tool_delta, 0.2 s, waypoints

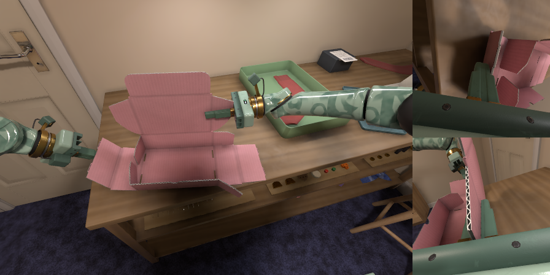R 8 366 421, -99 14 -5, -5 -1 100, 2. L -324 458 333, 56 77 31, 80 -60 5, 0. Base. Head -11 48. Camera 1318, 0 75 66, 100 0 0

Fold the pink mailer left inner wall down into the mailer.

R491498505500499501498 L500528496499500500500 B500500500 E501500
